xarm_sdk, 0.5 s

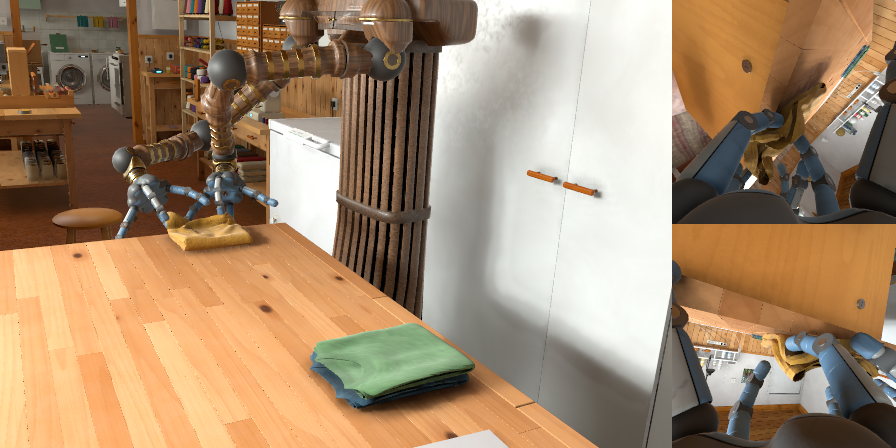R 680 71 886, -15 85 -50, -88 11 46, 195, tips 0 -145 155, 17 0 179, 0 120 173, -44 0 180. L 513 74 882, 35 79 -50, -83 51 24, 195, tips 0 151 152, 15 0 179, 0 -121 173, -33 0 179. Base. Camera 1271 1852 1440, -52 -81 -28, -84 53 3
right.set_servo_cartesian([680.2, 71.3, 886.3, 137.5, 47.4, -131.1])
right.set_gripper_position(850)
right.move_thumb(0.0, -145.5, 154.9)
right.move_index(17.0, 0.1, 178.7)
right.move_middle(0.0, 120.3, 173.4)
right.move_ring(-44.4, -0.1, 180.2)
left.set_servo_cartesian([512.5, 73.8, 881.6, 154.8, 56.4, -143.2])
left.set_gripper_position(850)
left.move_thumb(0.0, 151.1, 152.1)
left.move_index(14.5, 0.4, 178.8)
left.move_middle(-0.2, -120.5, 173.5)
left.move_ring(-32.7, 0.0, 178.8)
base.move(0.0, 0.0, 0.0)

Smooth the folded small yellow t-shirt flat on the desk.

right.set_servo_cartesian([679.9, 71.9, 886.2, 137.2, 47.7, -130.6])
right.move_thumb(0.0, -133.0, 162.7)
right.move_index(16.3, 0.0, 178.7)
right.move_ring(-34.4, -0.1, 179.2)
left.set_servo_cartesian([512.4, 73.8, 881.6, 154.8, 56.5, -143.2])
left.move_index(14.5, 0.5, 178.8)
left.move_middle(-0.2, -120.9, 173.3)
left.move_ring(-32.2, 0.0, 178.5)
base.move(0.1, -0.2, 0.0)
